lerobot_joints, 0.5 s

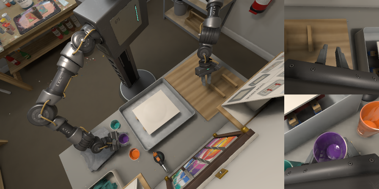R joints 51 81 -93 86 -17 30 -132, 441 -512 29, 41 57 -71, 81 -59 0, 61. L joints 95 19 -116 92 -39 -19 -51, 654 71 145, 49 -30 -82, -51 -86 0, 24. Torso joints 771. Base. Camera 645 -405 915, -33 21 -92, 78 62 -14
{"right_j1.pos": 51.4, "right_j2.pos": 80.7, "right_j3.pos": -93.2, "right_j4.pos": 86.1, "right_j5.pos": -16.6, "right_j6.pos": 29.8, "right_j7.pos": -131.9, "right_grip.pos": 55, "left_j1.pos": 95.4, "left_j2.pos": 18.7, "left_j3.pos": -115.9, "left_j4.pos": 91.8, "left_j5.pos": -38.9, "left_j6.pos": -18.6, "left_j7.pos": -51.4, "left_grip.pos": 22, "t1.pos": 771.4, "forward.pos": 0.0, "left.pos": 0.0, "turn_left.pos": 0.0}

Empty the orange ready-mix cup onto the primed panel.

{"right_j1.pos": 51.4, "right_j2.pos": 80.7, "right_j3.pos": -93.2, "right_j4.pos": 86.1, "right_j5.pos": -16.6, "right_j6.pos": 29.8, "right_j7.pos": -131.9, "right_grip.pos": 77, "left_j1.pos": 95.4, "left_j2.pos": 18.7, "left_j3.pos": -115.9, "left_j4.pos": 91.7, "left_j5.pos": -38.9, "left_j6.pos": -18.5, "left_j7.pos": -51.4, "left_grip.pos": 22, "t1.pos": 771.3, "forward.pos": 0.0, "left.pos": 0.0, "turn_left.pos": 0.0}
